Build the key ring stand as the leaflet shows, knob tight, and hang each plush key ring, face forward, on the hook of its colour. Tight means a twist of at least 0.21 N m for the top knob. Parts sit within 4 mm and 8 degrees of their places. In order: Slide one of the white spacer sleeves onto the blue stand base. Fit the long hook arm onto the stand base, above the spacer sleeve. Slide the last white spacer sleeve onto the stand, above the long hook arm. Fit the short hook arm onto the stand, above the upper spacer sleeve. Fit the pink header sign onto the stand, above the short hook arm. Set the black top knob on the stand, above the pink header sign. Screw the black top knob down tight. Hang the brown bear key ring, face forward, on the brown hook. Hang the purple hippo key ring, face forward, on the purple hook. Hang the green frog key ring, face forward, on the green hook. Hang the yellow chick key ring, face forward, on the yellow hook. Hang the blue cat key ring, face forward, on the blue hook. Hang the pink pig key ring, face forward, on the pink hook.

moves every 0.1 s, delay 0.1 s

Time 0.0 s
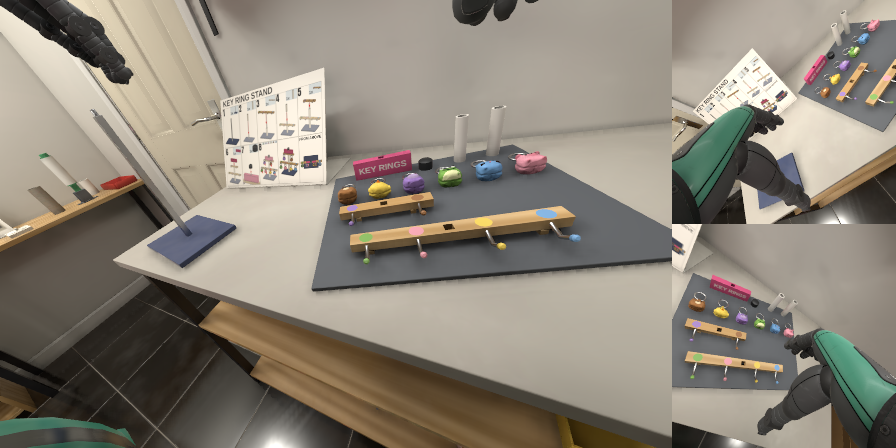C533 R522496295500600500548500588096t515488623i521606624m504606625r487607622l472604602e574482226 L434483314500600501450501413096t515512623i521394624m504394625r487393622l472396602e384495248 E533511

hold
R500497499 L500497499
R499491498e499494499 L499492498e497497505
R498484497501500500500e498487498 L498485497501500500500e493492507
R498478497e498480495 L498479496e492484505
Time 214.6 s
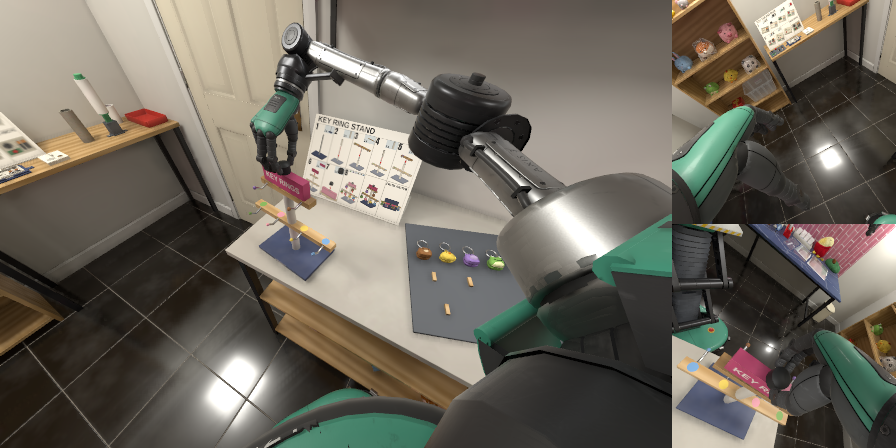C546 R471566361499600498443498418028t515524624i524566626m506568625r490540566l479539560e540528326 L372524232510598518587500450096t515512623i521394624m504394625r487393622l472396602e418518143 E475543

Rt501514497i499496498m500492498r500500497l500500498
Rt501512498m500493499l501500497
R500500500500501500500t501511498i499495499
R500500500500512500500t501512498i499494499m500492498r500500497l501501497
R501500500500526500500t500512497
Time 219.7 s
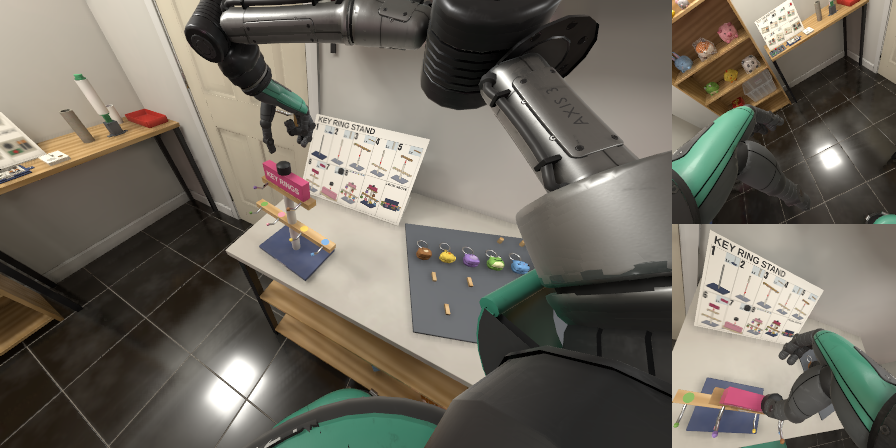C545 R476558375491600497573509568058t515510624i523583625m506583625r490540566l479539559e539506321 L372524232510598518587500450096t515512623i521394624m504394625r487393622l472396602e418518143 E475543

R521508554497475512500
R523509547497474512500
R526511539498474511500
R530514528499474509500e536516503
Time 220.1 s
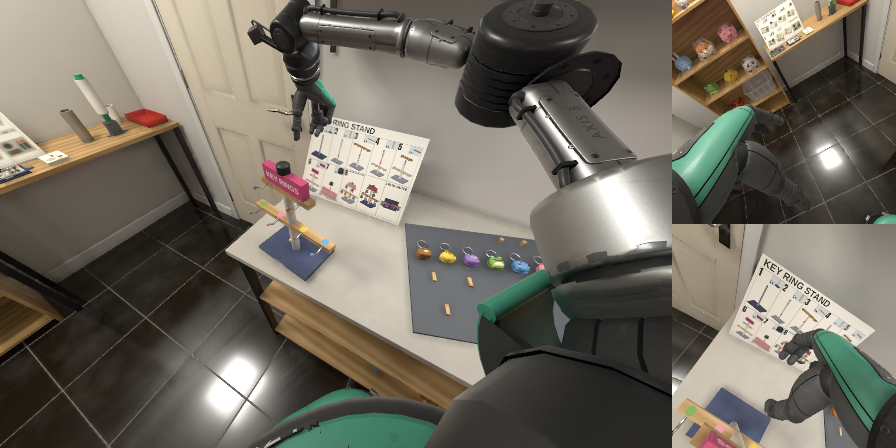C546 R485562395477596485540523589058t515510624i523583625m506583625r490540566l479539559e553514324 L372524232510598518587500450096t515512623i521394624m504394625r487393622l472396602e418518143 E475543

R533518518500473508500e538515501
R536521508500473506500
R539523499500473504500
R542523489501472503500
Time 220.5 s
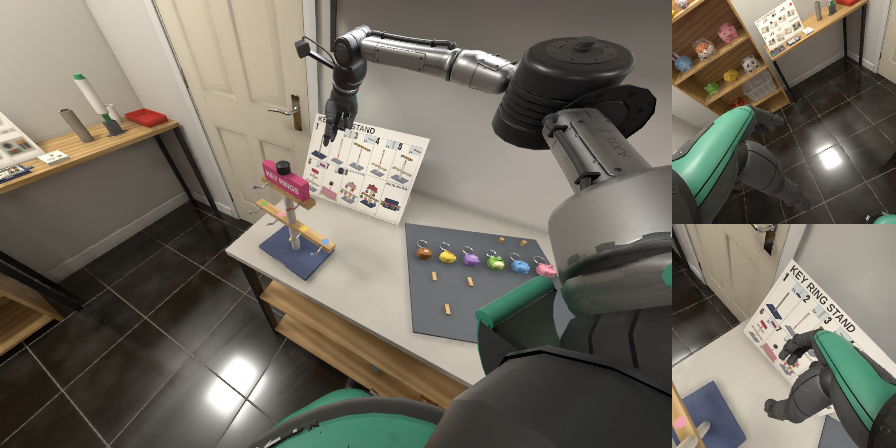C546 R500570399477594475500526597058t515510624i523583625m506583625r490540566l479539559e569521323 L372524232510598518587500450096t515512623i521394624m504394625r487393622l472396602e418518143 E475543

R544526481502472503500
R546528476503472502500
R546529474503473502500
R546530473503473503500e539513476
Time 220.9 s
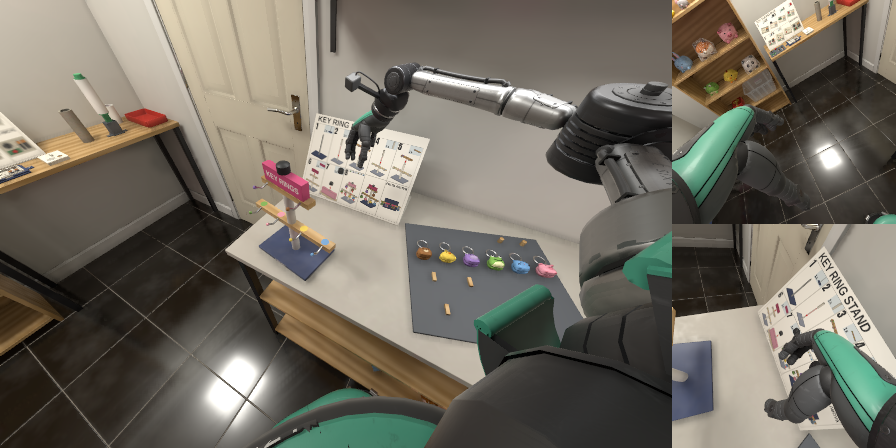C546 R517580391485595471464522591058t515510624i523583625m506583625r490540566l479539559e586527318 L372524232510598518587500450096t515512623i521394624m504394625r487393622l472396602e417518143 E475543

R546531474503474503500
R545532474503474503500
R545533473503474503500
R545534474503475504500
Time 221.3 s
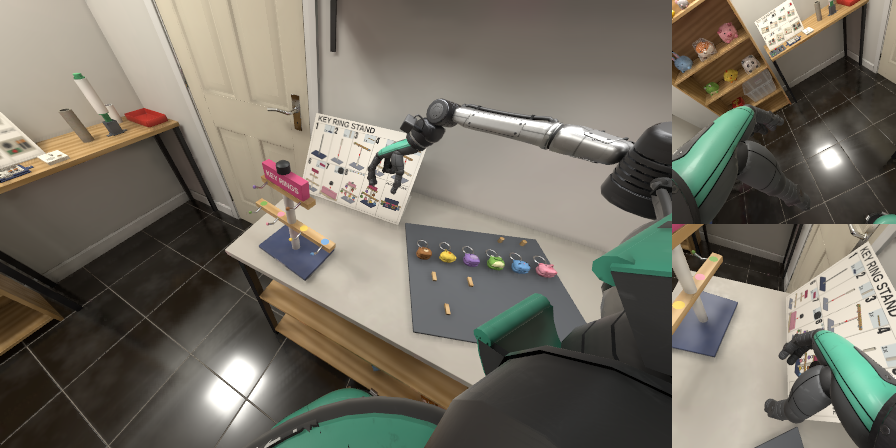C546 R540596378492596472428514568058t515510624i523583625m506583625r490540566l479539559e604534305 L372524232510598518587500450096t515512623i521394624m504394625r487393622l472396602e417518143 E475543

R545534474502475505500
R545534474502475505500
R544534475503476505500
R540531477503478504500
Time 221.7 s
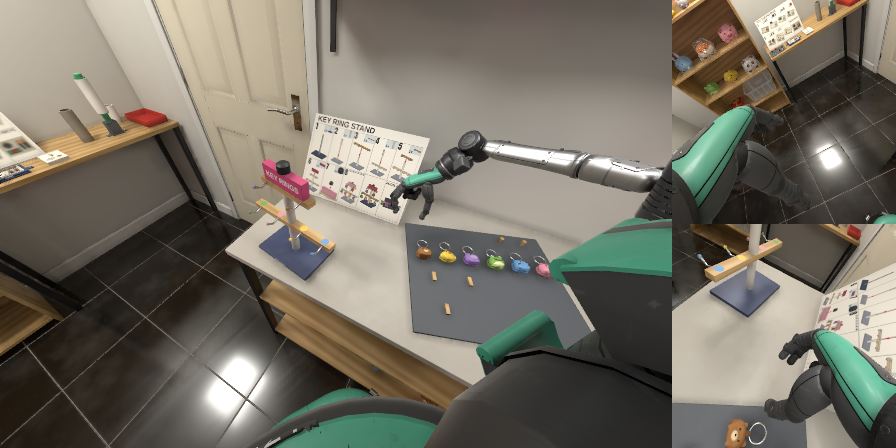C546 R560611367495596473408506538058t515510624i523583625m506583625r490540566l479539559e609537298 L372524232510598518587500450096t515512623i521394624m504394625r487393622l472396602e417518143 E475543

R534528480502481504500
R526521485501486503500
R518514490501490502500
R509507495501494501500
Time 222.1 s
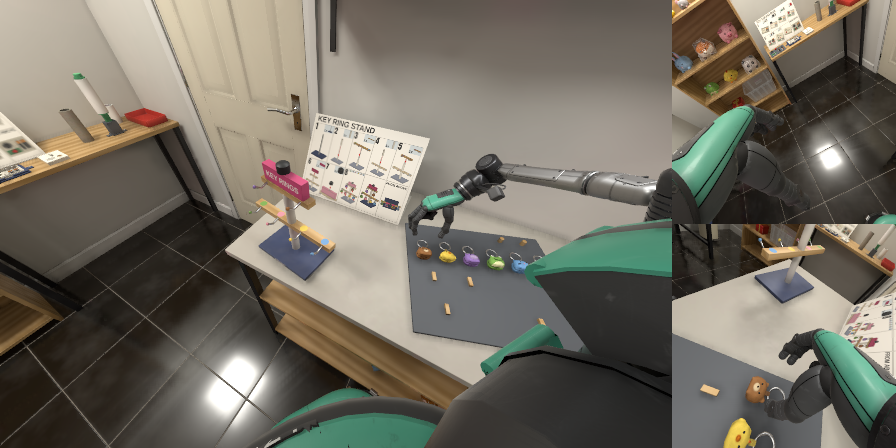C546 R572620361496597475401500517058t515510624i523583625m506583625r490540566l479539559e609539298 L372524232510598518587500450096t515512623i521394624m504394625r487393622l472396602e417518143 E475543

hold
R500500500
hold
R500501500
R498508497500499500500
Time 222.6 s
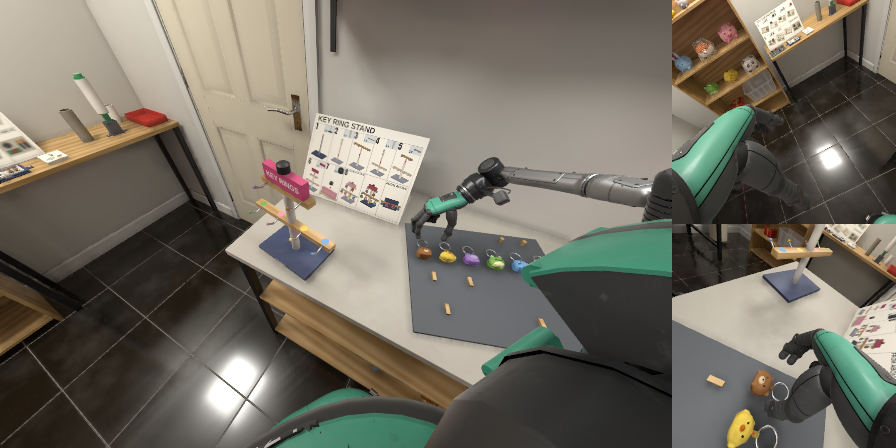C546 R572621360496597475401500515058t515510624i523583625m506583625r490540566l479539559e609539298 L372524232510598518587500450096t515512623i521394624m504394625r487393622l472396602e418518143 E475543

R497518494500498500500
R497524493500498500500
R498525493
R499522495500499499500
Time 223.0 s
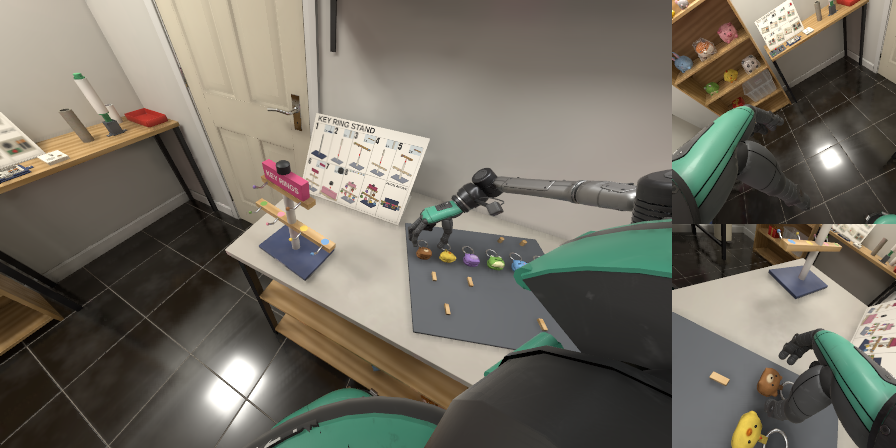C546 R571630357496597475401499512058t515510624i523583625m506583625r490540566l479539559e607542300 L372524232510598518587500450096t515512623i521394624m504394625r487393622l472396602e418518143 E475543

R500518497e494503506
R499511498
hold
hold
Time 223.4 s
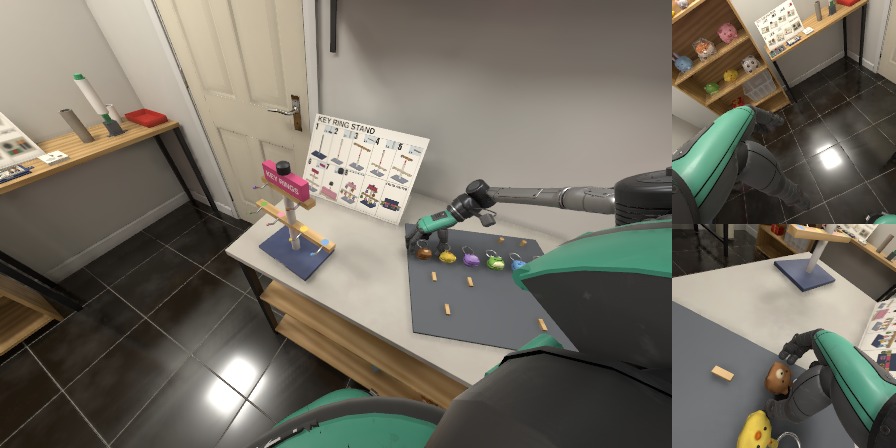C546 R571636356497597474401500512058t515510624i523583625m506583625r490540566l479539559e606543301 L372524232510598518587500450096t515512623i521394624m504394625r487393622l472396602e418518143 E475543

hold
Rt500505500i500495500m500496500
Rt500511500i500490500m500490500
Rt500512500i500488500m500488500
Rt500511500i500488500m500488500
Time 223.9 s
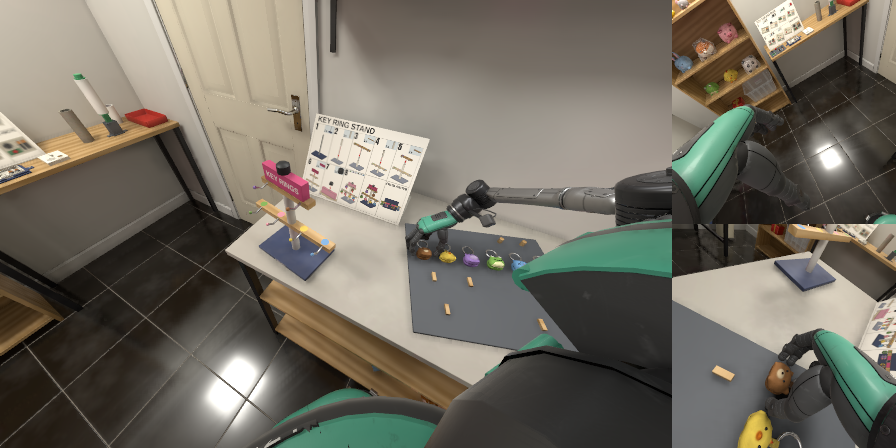C546 R571636356497597475401500512045t515516624i523577625m506577625r490540566l479539559e606543301 L372524232510598518587500450096t515512623i521394624m504394625r487393622l472396602e418518143 E475543

Rt500510500i500490500m500490500
R501500500t500502500i500500499m500501500
Rt501505498i499500499m500502499r500501498l500500498
Rt501504498i499501499r500500497
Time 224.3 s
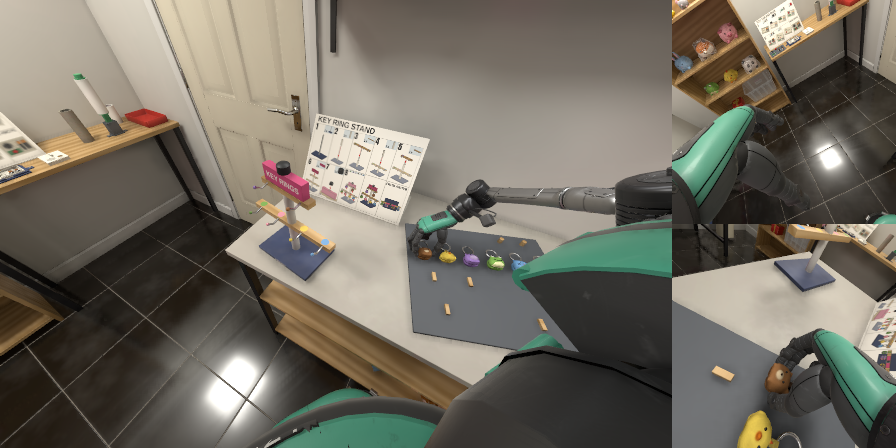C546 R571636357497597475401500512037t515520625i524572625m506571626r490540566l479539559e606543301 L372524232510598518587500450096t515512623i521394624m504394625r487393622l472396602e418518143 E475543

R499496500t501507499i500495500m500496499l501500497
R498485499t500505500i500494500m500495500r500500497
R492475497501498499500l500501498
R478473493503495496500t500506499
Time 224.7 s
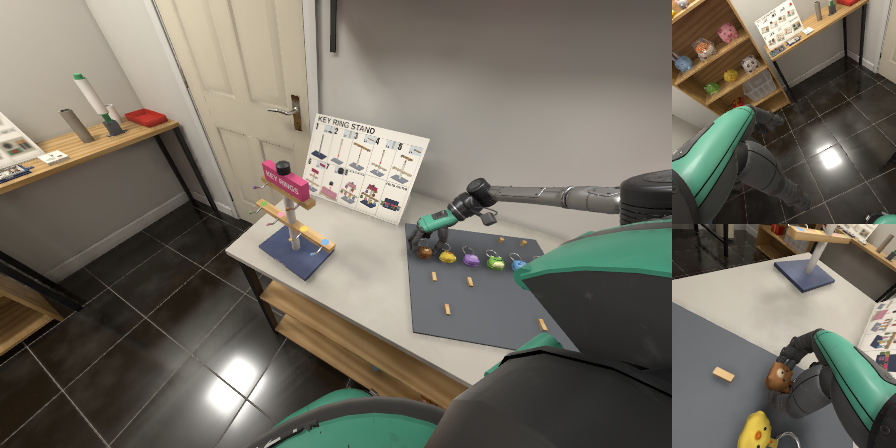C546 R570632356498597475401501512035t515521624i524572626m506571625r491540562l479539556e608541299 L372524232510598518587500450096t515512623i521394624m504394625r487393622l472396602e418518143 E475543

R463476488504492492500t501507499r499501498l500501498
R450480484505489489500m500498499
R443482482505487487500t501506499
R440482480506485486500r500501499
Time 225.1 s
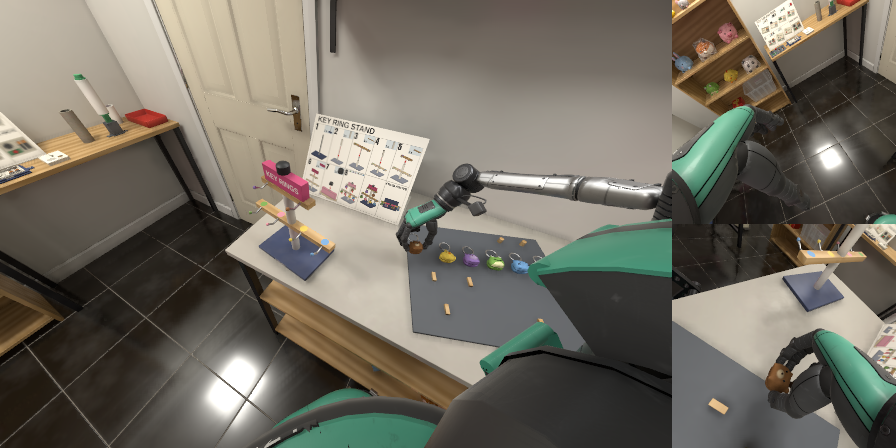C546 R554622351514597482401514498034t515522624i524571626m506570625r490541560l479541554e609538298 L372524232510598518587500450096t515512623i521394624m504394625r487393622l472396602e417518143 E475543

R442481478507485486500e484496520
R445479476509484485500e479494524
R447477474510483484500
R450476472511483484500
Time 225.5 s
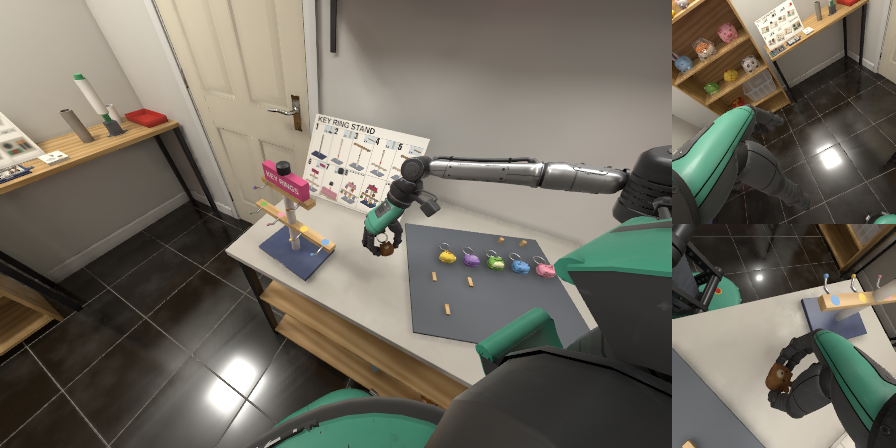C546 R530613341538593500409537479033t515522624i524571626m506570625r490541559l479541554e600536308 L372524232510598517587500450096t515512623i521394624m504394625r487393622l472396602e417518143 E475543

R452475473513483485500
R452475474517485486500e451488531
R451475477520489488500e444484529
R451476482524494492500e439484524
